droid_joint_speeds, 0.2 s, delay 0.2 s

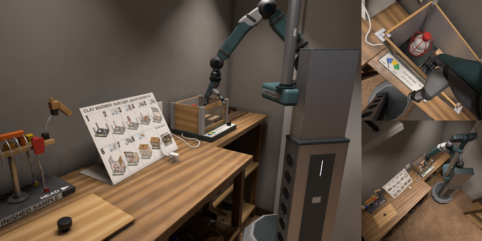R joints -70 34 111 32 22, 186 427 153, -39 -40 -83, 55 62 -56, 51, tips 16 4 124, 23 68 101, 5 71 107. Torso joints 778. Base. Camera -1205 867 471, 95 -16 -27, -17 -99 0

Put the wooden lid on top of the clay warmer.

[-0.08, -0.25, -0.07, 0.24, -0.09, 0.46, 0.000, 0.000, 0.000, 0.000, 0.000, 0.000, 0.000, 0.000, 0.000, 0.000, 0.000, 0.000, 0.00]
